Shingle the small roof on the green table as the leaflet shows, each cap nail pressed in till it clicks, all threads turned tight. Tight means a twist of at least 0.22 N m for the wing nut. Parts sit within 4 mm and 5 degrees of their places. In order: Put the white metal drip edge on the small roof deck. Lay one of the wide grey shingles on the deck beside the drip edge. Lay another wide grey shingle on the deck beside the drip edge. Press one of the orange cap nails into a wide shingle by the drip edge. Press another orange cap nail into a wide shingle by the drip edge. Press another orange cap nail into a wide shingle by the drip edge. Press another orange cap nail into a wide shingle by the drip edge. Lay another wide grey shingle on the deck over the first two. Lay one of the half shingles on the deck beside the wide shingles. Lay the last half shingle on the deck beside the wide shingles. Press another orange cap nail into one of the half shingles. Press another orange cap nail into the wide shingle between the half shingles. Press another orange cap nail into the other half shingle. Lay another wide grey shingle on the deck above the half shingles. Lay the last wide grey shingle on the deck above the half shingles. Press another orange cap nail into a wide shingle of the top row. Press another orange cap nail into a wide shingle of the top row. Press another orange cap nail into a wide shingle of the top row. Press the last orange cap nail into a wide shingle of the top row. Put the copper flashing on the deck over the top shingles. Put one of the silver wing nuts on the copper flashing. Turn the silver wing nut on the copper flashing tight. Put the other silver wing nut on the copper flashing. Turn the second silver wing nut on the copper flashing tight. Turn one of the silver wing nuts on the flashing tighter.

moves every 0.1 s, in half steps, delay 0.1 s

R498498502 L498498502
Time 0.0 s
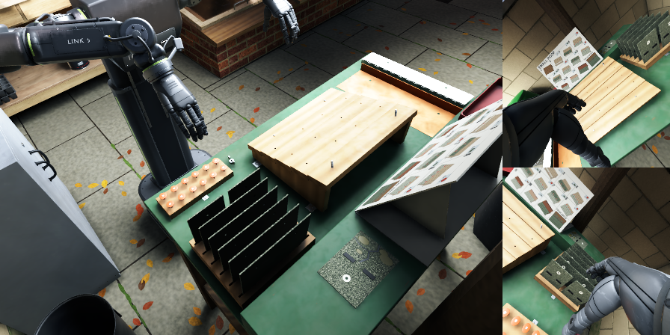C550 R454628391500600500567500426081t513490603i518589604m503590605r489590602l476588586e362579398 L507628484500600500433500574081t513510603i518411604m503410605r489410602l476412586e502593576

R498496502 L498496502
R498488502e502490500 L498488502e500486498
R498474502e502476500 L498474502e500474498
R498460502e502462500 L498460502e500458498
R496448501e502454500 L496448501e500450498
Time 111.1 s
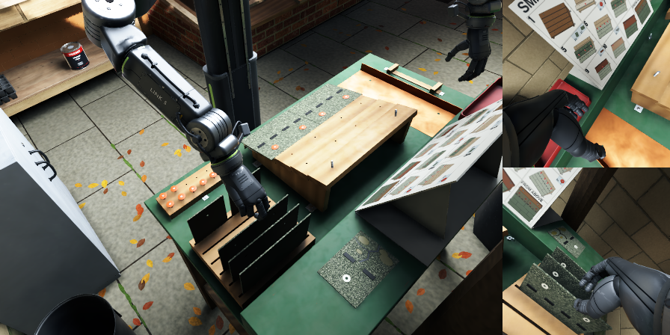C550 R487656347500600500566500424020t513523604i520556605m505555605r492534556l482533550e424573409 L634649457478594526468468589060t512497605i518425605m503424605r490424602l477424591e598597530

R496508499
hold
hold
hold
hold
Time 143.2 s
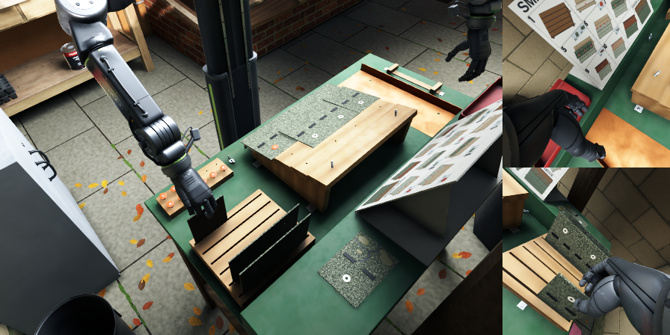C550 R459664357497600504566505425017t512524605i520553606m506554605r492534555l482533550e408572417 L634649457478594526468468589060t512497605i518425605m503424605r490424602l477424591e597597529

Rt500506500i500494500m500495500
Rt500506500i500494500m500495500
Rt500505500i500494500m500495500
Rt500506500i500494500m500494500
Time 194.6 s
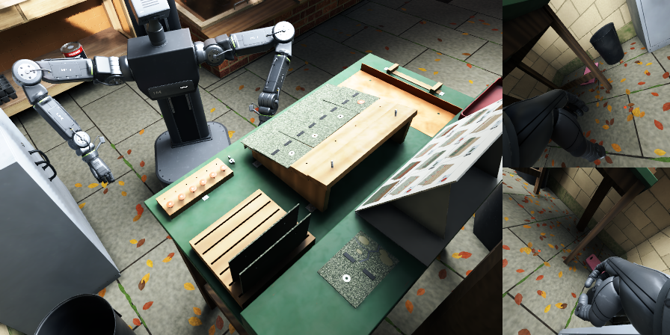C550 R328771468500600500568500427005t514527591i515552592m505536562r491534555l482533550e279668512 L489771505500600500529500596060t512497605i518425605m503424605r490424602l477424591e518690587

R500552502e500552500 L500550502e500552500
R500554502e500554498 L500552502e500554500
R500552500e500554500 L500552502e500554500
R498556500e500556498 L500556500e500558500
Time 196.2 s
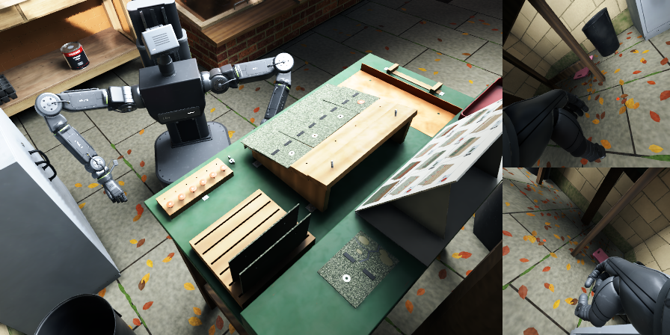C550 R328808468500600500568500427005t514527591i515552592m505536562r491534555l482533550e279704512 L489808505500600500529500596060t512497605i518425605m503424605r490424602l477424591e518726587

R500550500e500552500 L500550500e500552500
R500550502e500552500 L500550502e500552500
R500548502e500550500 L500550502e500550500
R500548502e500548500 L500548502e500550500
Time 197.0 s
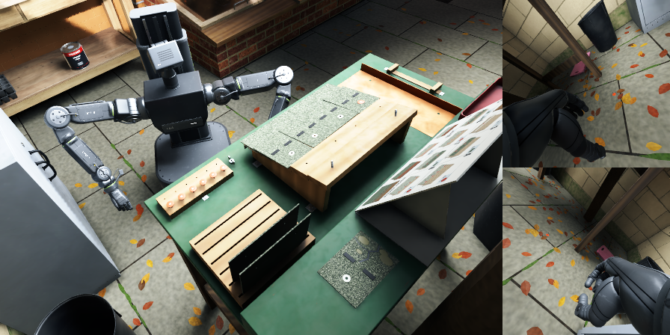C550 R328824468500600500568500427005t514527591i515552592m505536562r491534555l482533550e279721512 L489823505500600500529500596060t512497605i518425605m503424605r490424602l477424591e518743587

R500550502e500552500 L500550500e500552500
R500546502e502548502 L500546502e500548500
R500542502e503544503 L500542502e500546502
R500536500e503538503 L500536502e500540502
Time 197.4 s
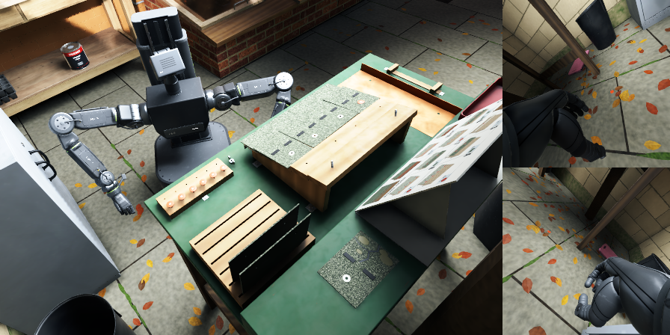C550 R328832468500600500568500427005t514527591i515552592m505536562r491534555l482533550e279729512 L489832505500600500529500596060t512497605i518425605m503424605r490424602l477424591e518751587

R500528500e502530502 L500528500e500532502
R500518500e500520502 L500518500
R500510502e500512500 L500510500
hold
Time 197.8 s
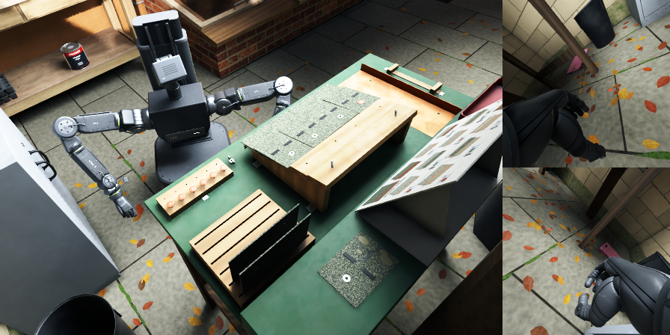C550 R328837468500600500568500427005t514527591i515552592m505536562r491534555l482533550e279733513 L489836505500600500529500596060t512497605i518425605m503424605r490424602l477424591e518755588

hold
hold
hold
R500508500e500510498 L500508500e500508500
R500522500e500522498 L500522500e500522500
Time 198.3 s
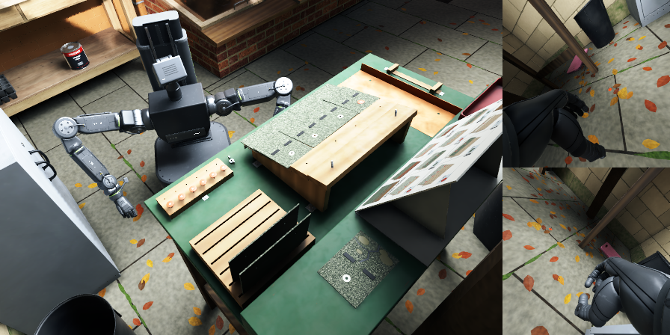C550 R328837468500600500568500427005t514527591i515552592m505536562r491534555l482533550e279733513 L489837505500600500529500596060t512497605i518425605m503424605r490424602l477424591e518755587

R500536500e500536498 L500534500e500536500
R498538500e500538500 L500536502e500538500
R498526500e500528502 L500526502
hold
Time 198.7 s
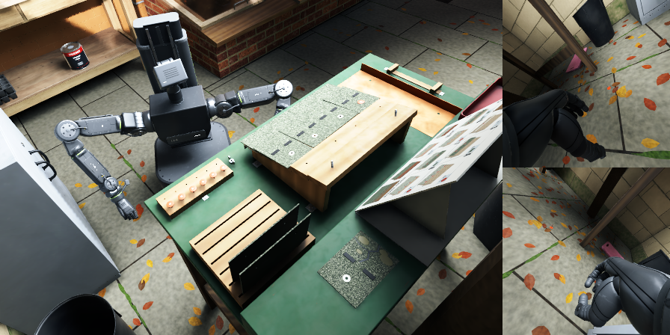C550 R328843468500600500568500427005t514527591i515552592m505536562r491534555l482533550e279739513 L489843505500600500529500596060t512497605i518425605m503424605r490424602l477424591e518761588

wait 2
L500500500
Li499499500m500502500
Lt500504500i498495500m500515495r500509499l500502501
Lt500509500i497490500m501532481r500527490l502520501
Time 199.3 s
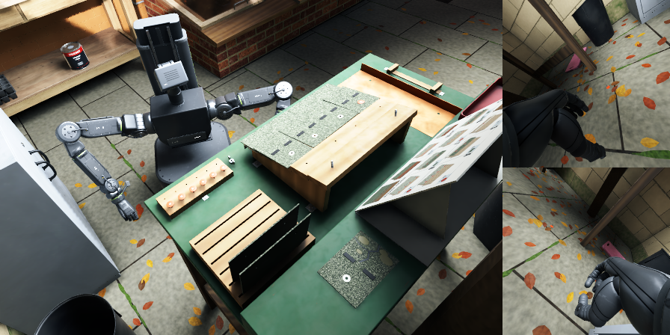C550 R328844468500600500568500427005t514527591i515552592m505536562r491534555l482533550e279739513 L489843505500600500529500596060t512498605i517423605m503428604r490425602l477424591e518762588

Lt500512499i496488499m501534466r501540470l505541487
Lt500509498m501523464r502533458l505541467
Lm500509479r502516467l504522461
Lr501503484l501504471
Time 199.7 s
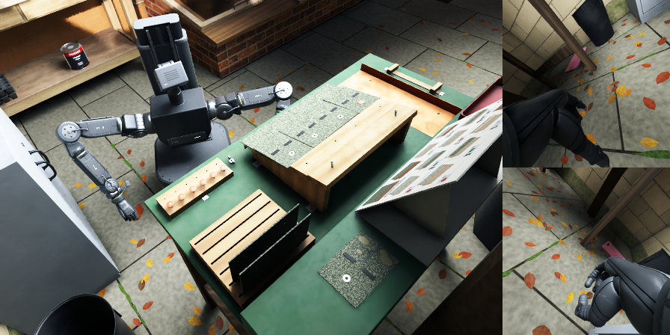C550 R328844468500600500568500427005t514527591i515552592m505536562r491534555l482533550e279739513 L489843505500600500529500596059t512509603i513413604m505463567r491467562l483469564e518762588

Lm501501496
Lm501500496r500500496l500499495
Lt500499501i499501500
L495504495498502498500t501491500i500506501m500500499
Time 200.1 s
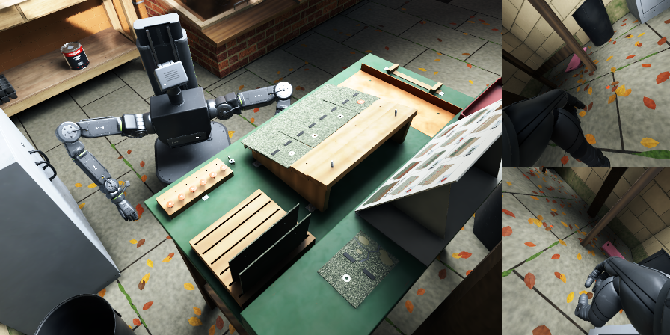C550 R328844468500600500568500427005t514527591i515552592m505536562r491534555l482533550e279739513 L489843505500600500529500596059t512510603i513413604m505463563r492467557l482467550e518762588

L487510485497506495500t501487495i500511493
L473524467492512490500t500485489i500510490
L456540449487518485500t500488487i500507488
L441552433484524480500t500489491i500507490
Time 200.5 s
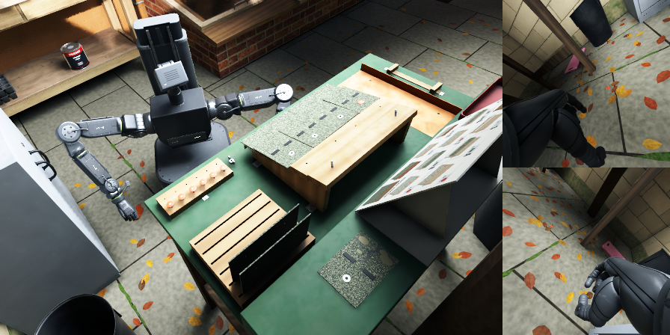C550 R328844468500600500568500427005t514527591i515552592m505536562r491534555l482533550e279739513 L486846502503600498533501594037t513495597i513427599m505463562r492467556l482467550e519771585

L432560421481528477500t501488496i501510495
L427562416479530475500t501490499i501511497
L425564413479530473500t501488499i501509499
L425566413479530473500
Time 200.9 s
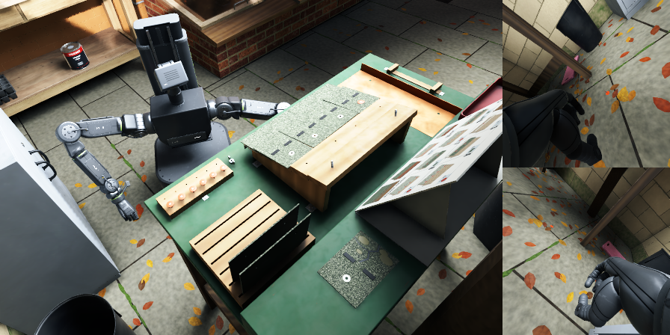C550 R328844468500600500568501427005t514527591i515552592m505536562r491534555l482533550e279739513 L476856488515598486549505587019t514482591i514438592m505463562r492467556l482467550e514797576

L425566413477530472500i501505500
L425566413477532472500t500498500i500505500
L425566415477532472500t500503500i501503499
L425566415479532473500t500498498i502510496m500500498r500499498l500500499
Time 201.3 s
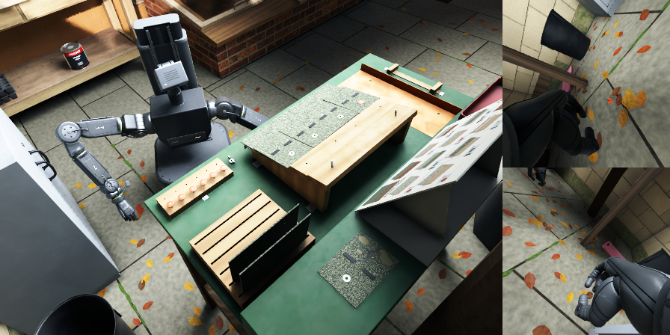C550 R328844468500600500568501427005t514527591i515552592m505536562r491534555l482533550e279739513 L464867473526592471564506577008t514475590i514444592m505463562r492467556l482467550e503815564

L425568415479530473500t501500500i500502500m499500500r500499500l501500500
L429566416479530475500t500496499i500504499m500500499r500500499
L432568421479530475500t501490496i501508497m500500498r500500498l500500498
L444566432482526480500t500501501i500498501m500500501r500500501l500500501
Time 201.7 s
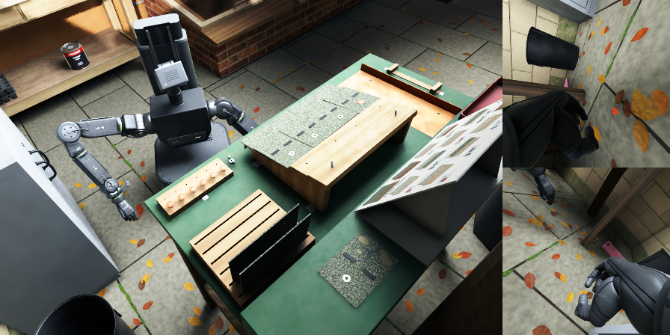C550 R328844468500600500568500427005t514527591i515552592m505536562r491534555l482533550e279739513 L452878458533584456577503564005t515474589i515449590m505464561r492466555l482467550e491824552

L459566446487520485500l500500501
L477562464492512490500i499493503r500500502
L493560478
L500550490
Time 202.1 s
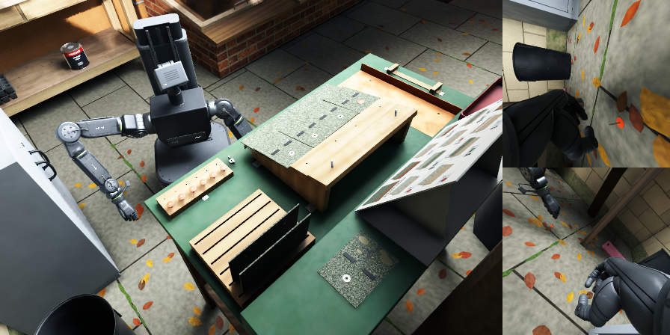C550 R328844468500600500568500427005t514527591i515552592m505536562r491534555l482533550e279739513 L445889449535577447584500555007t515475590i515447591m505464562r492466556l482467550e481828544

L503538495
L503522497
L502510498
hold
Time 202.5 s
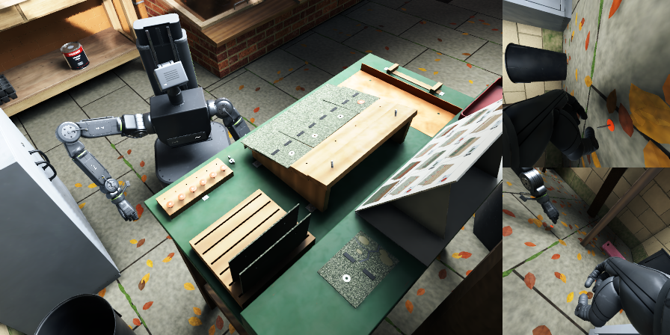C550 R328844468500600500568500427005t514527591i515552592m505536562r491534555l482533550e279739513 L446896447535577446584500554008t515475591i515446592m505464563r492466556l482467550e479829543

hold
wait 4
L500498498
hold
hold
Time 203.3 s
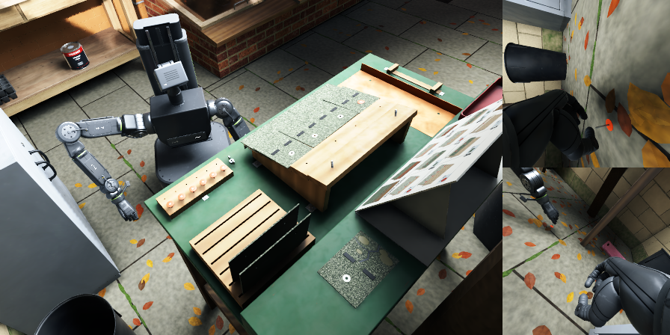C550 R328844468500600500568500427005t514527591i515552592m505536562r491534555l482533550e279739513 L446896447535577446584500554008t515475591i515446592m505464563r492466556l482467550e479829543

hold
L501504496
L503512495
L506520491
L507526487
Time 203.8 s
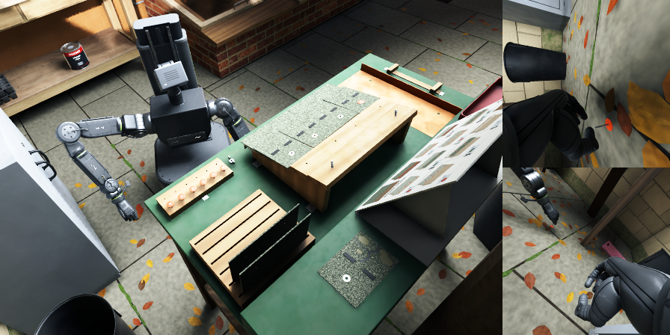C550 R328844468500600500568500427005t514527591i515552592m505536562r491534555l482533550e279739513 L447898446535577446584500554008t515475591i515446592m505464563r492466556l482467550e478829542

L507528485
L509526486498500500500
L509520488
L506514491
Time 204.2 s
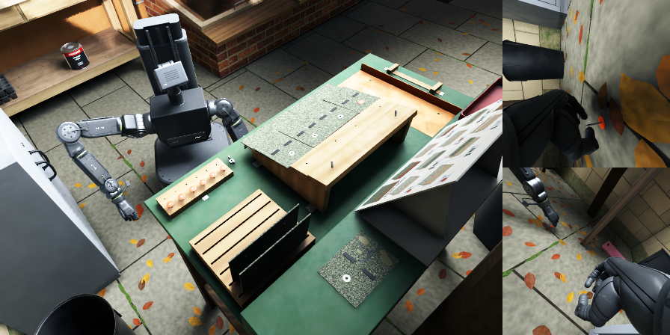C550 R328844468500600500568500427005t514527591i515552592m505536562r491534555l482533550e279739513 L448902444535576446584500554008t515475591i515446592m505464563r492466556l482467550e474829538

hold
hold
hold
Lt500497500i500503500
Lt500495500i500505500
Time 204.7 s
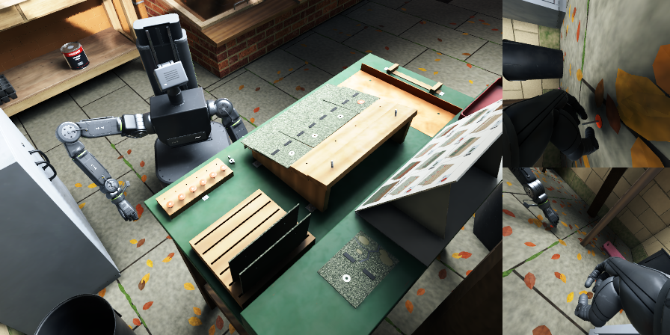C550 R328844468500600500568500427005t514527591i515552592m505536562r491534555l482533550e279739513 L448903443535576446584500554006t515474591i515447592m505464562r492466556l482467550e474828537

hold
Li501505500
Lt500498500i501505500
Lt500498500i501505500
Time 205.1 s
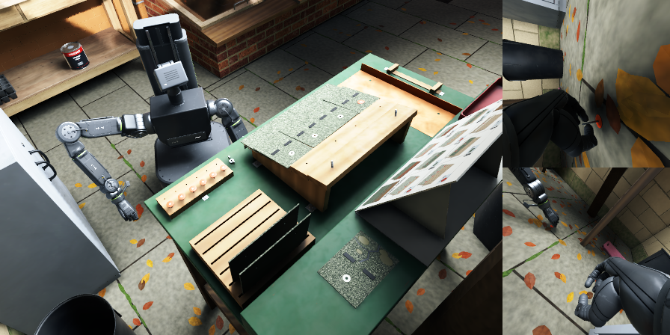C550 R328844468500600500568500427005t514527591i515552592m505536562r491534555l482533550e279739513 L448903443535576446584500554000t515470591i516453592m505464562r492466556l482467550e474828537

Lt499497500i500505500
Lt500496500
Lt500496500
Lt500496499
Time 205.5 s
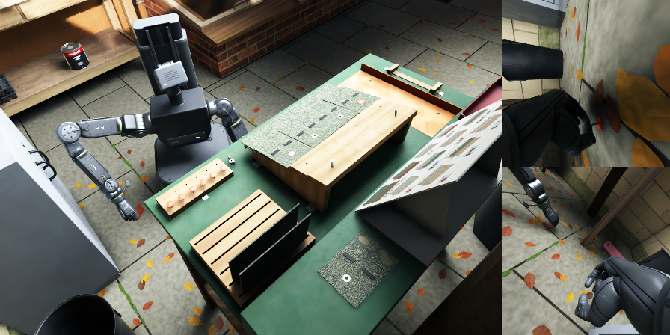C550 R328844468500600500568500427005t514527591i515552592m505536562r491534555l482533550e279739513 L448903443535576446584500554000t514467591i516456593m505464562r492466556l482467550e474828537

Lt501499499i501503498
L500496500t501497497i501506496m500500498r500500498l500500498
L500492500t501496497m500500497
L500482500r500500497l501500498
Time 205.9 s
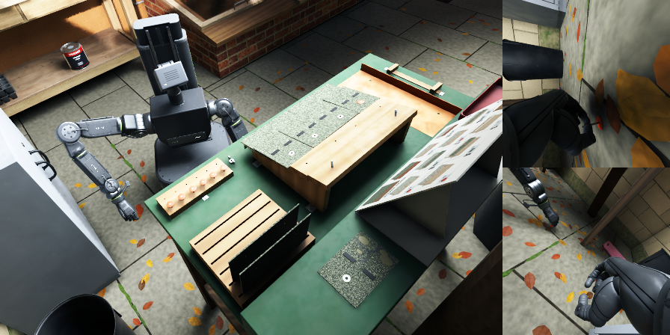C550 R328844468500600500568500427005t514527591i515552592m505536562r491534555l482533550e279739513 L448903443535576446584500554000t515468591i516457592m505464561r492466554l482467549e474828537

L500470500i501505497m500500497l501500498
L500456500t500497499i501503498r500500498
L500444500m500500497r500500498l500500498
L500436500
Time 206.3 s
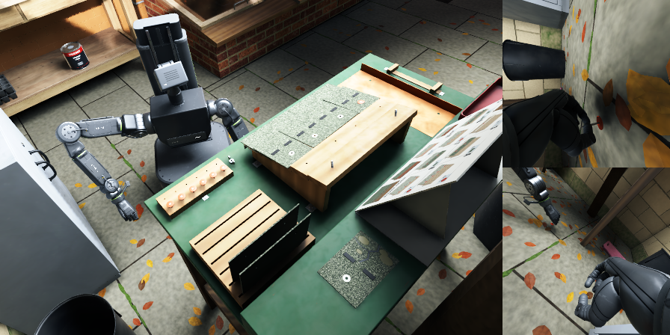C550 R328844468500600500568500427005t514527591i515552592m505536562r491534555l482533550e279739513 L448897443535576446584500554000t515468591i516457592m505464558r492466552l483467547e478827539

L500434500r500499499l500499499
L502444500
L500460500t500496498i500504498
L500478500r500499499l500500499
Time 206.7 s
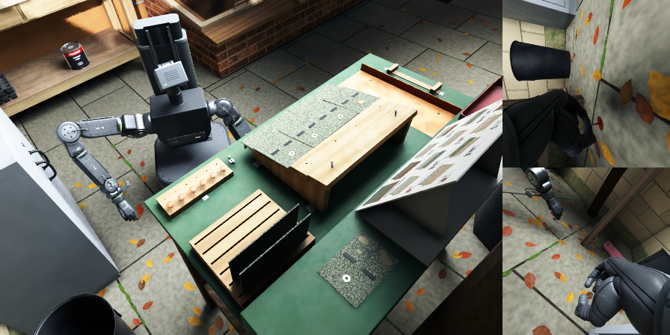C550 R328844468500600500568500427005t514527591i515552592m505536562r491534555l482533550e279739513 L448886443535576446584500554000t514468591i516457592m505464556r492465551l482466546e483824540

L500490500m500499499
Lt501496498i501505497l500500499
Lr499500499
hold
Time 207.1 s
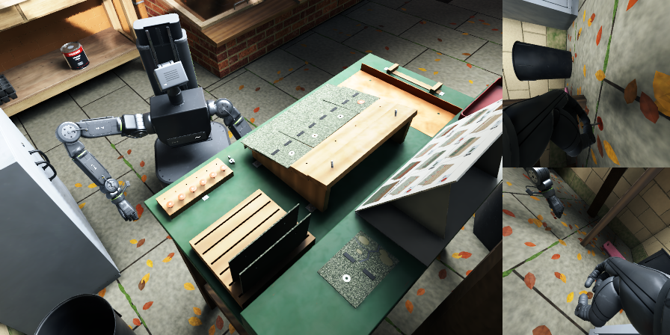C550 R328844468500600500568500427005t514527591i515552592m505536562r491534555l482533550e279739513 L448886443535576446584500554000t515468591i516457592m505463555r492465550l482466545e484824540

hold
L500484500
L502468500
L505440505
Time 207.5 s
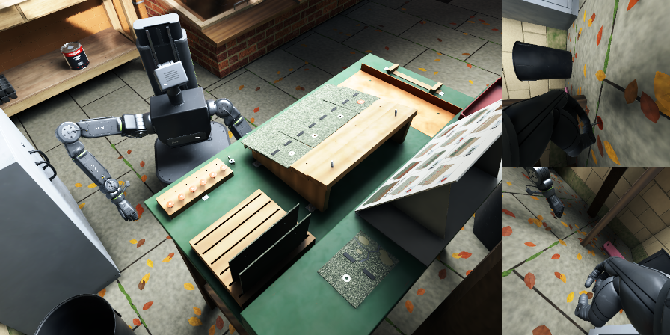C550 R328844468500600500568500427005t514527591i515552592m505536562r491534555l482533550e279739513 L448884443535576446584500554000t515468591i516457592m505463555r491465549l482466545e485823540

L509420514t500497498i501504497
L521414533i501503498m500500501
L535420553i501504497r500500501
L550434577
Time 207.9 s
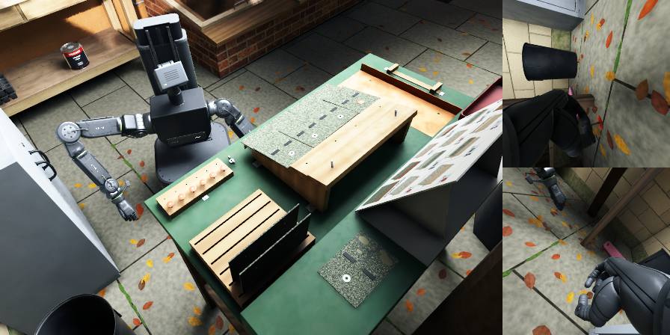C550 R328844468500600500568500427005t514527591i515552592m505536562r491534555l482533550e279739513 L451871448535576446584500554000t515468590i516457592m505463556r491465550l482466545e493818545

L561444592t501496498r501500500
L567450601t501495498i501505497m500500499r500500499
L569452604m500500498r500499498l500499499
L569454604
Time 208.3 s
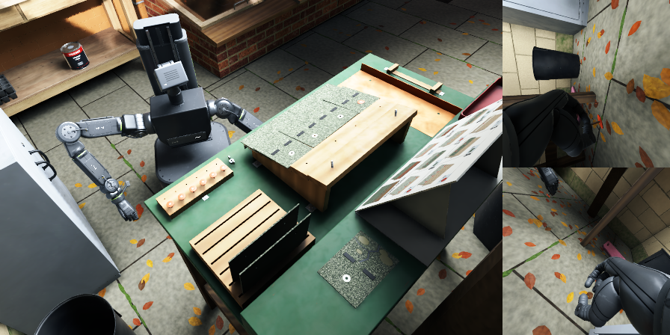C550 R328844468500600500568500427005t514527591i515552592m505536562r491534555l482533550e279740513 L462861464535576446584500554000t515467591i517457592m505463555r492465549l482466545e506810560

L569454604m500500498
L569454604
L569454604
L569454604
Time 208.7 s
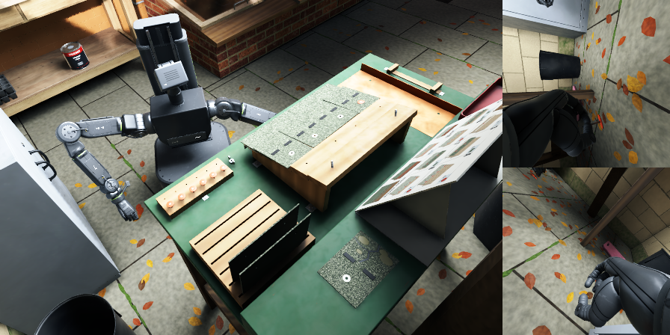C550 R328844468500600500568500427005t514527591i515552592m505536562r491534555l482533550e279740513 L473854481535576445584500554000t515467591i517457592m505463554r491464548l482465544e515794576

L569456604
L566456599
L559460593
L546468576
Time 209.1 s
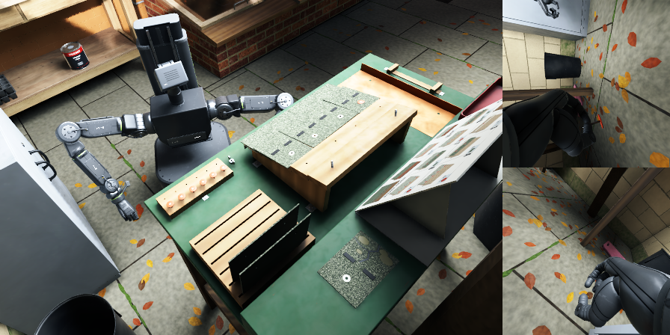C550 R328844468500600500568500427005t514527591i515552592m505536562r491534555l482533550e279740513 L484846498535576445584500555000t515467591i517457592m505463553r491464548l482465544e518769587

L534478559
L521488535
hold
hold
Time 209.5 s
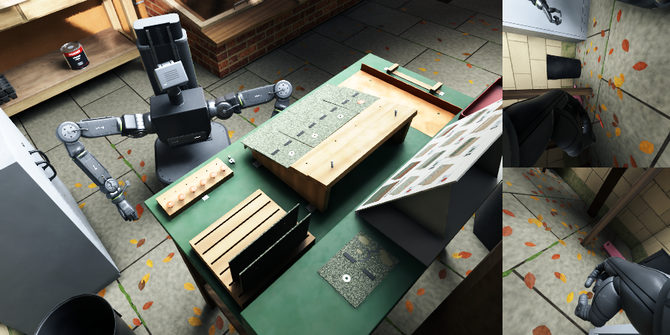C550 R328844468500600500568500427005t514527591i515552592m505536562r491534555l482533550e279739513 L489843505535576446584500554000t515467591i517457592m505463553r491464548l482465544e517760591

hold
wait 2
R500496502 L500496500
R500490502e500490498 L500490500e500494502
R500482500e500482498 L500482500e500486502
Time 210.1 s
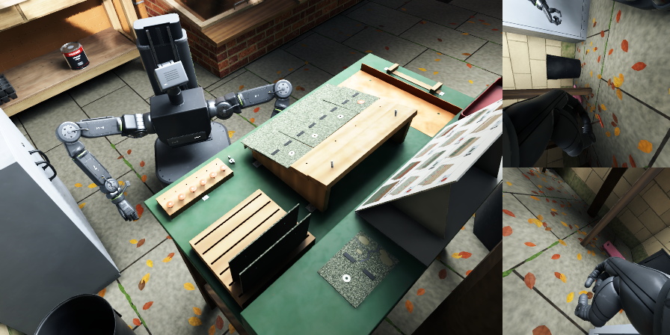C550 R328843468500600501568500427005t514527591i515552592m505536562r491534555l482533550e279739513 L489843505535576446584500554000t515467591i517457592m505463553r491464548l482465544e517760591

R500474500e500474498 L500474500e500476502
R500466500e500468500 L500466502e500468500
R500458502e500458500 L500458502e500458500
R500448500e500450500 L500450500e500450500
